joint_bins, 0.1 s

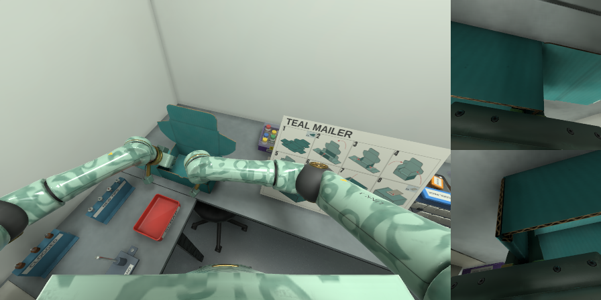R joints 59 0 -87 84 65 -118 142, 458 33 32, 47 -17 -87, 35 94 0, 9. L joints 44 47 -60 100 62 -69 47, 518 233 19, 45 -17 -88, 36 93 1, 3. Torso joints 392. Base. Head 0 50. Camera 124 0 565, 64 0 -76, 0 -100 0

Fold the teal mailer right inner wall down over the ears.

128 129 128 130 128 127 129 1 128 128 128 128 128 128 129 0 128 128 128 128 128 128
